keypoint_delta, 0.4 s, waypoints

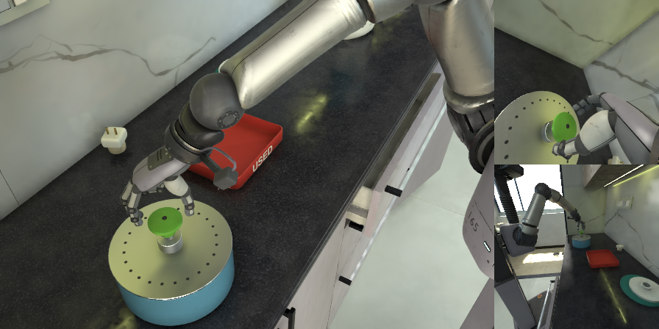R -141 500 437, 0 100 0, -99 0 -14, 61, tips 13 2 105, 20 75 105, 5 75 105, -9 34 56. Base. Camera 1492, -2 68 73, 100 3 0

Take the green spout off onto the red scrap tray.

R500530500487499500509499503t500504500i500493500m500493500r500500501 B500500500
